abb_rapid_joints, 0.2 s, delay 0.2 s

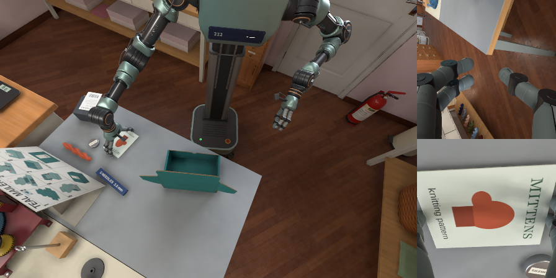R joints 15 38 69 36 -87 17, 466 -521 10, 0 0 -100, 87 -50 0, 126, tips 0 -82 142, 12 80 143, -12 79 143. L joints -41 55 140 19 -34 41, 395 239 167, 72 -34 -60, -64 0 -77, 30, tips 0 24 146, 12 -23 147, -12 -23 147. Torso joints 771. Base. Camera 858 -109 914, -44 4 -90, -5 100 7
T_ROB_R: MoveAbsJ [14.5,37.7,68.9,36.1,-87.4,17.0], vmax, fine, tool0;
T_ROB_R: g_MoveTo 126.1;
T_ROB_R: Set_thumb [0.0,-81.6,141.6];
T_ROB_R: Set_index [11.5,79.5,143.3];
T_ROB_R: Set_middle [-11.5,79.4,143.3];
T_ROB_L: MoveAbsJ [-41.3,55.2,139.6,18.5,-33.5,40.9], vmax, fine, tool0;
T_ROB_L: g_MoveTo 30.0;
T_ROB_L: Set_thumb [0.0,24.1,145.9];
T_ROB_L: Set_index [11.5,-23.0,146.7];
T_ROB_L: Set_middle [-11.5,-22.9,147.0];
Set_torso [771.2];
Set_base [0.0,0.0,0.0];

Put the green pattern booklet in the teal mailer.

T_ROB_R: MoveAbsJ [13.8,39.5,72.3,38.0,-90.1,18.6], vmax, fine, tool0;
T_ROB_R: Set_thumb [0.0,-68.9,146.6];
T_ROB_R: Set_index [11.5,69.9,147.4];
T_ROB_R: Set_middle [-11.5,68.8,147.6];
T_ROB_L: MoveAbsJ [-41.5,55.4,139.7,18.2,-33.4,41.3], vmax, fine, tool0;
T_ROB_L: g_MoveTo 30.1;
T_ROB_L: Set_thumb [0.0,24.2,145.8];
T_ROB_L: Set_index [11.5,-23.2,146.7];
T_ROB_L: Set_middle [-11.5,-23.0,146.9];
